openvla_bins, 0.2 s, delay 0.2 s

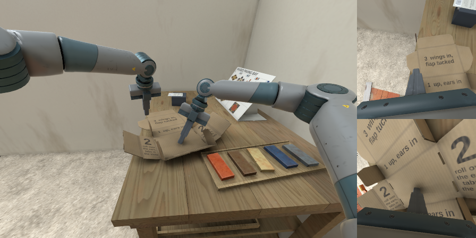R 11 100 591, -40 87 30, 89 45 -11, 0. L -167 -35 662, -16 62 77, 92 -19 34, 0. Base. Head -8 28. Camera 389, 0 -88 -48

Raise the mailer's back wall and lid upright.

128 128 128 128 128 128 0 129 141 134 128 129 128 0 128 128 128 128 128
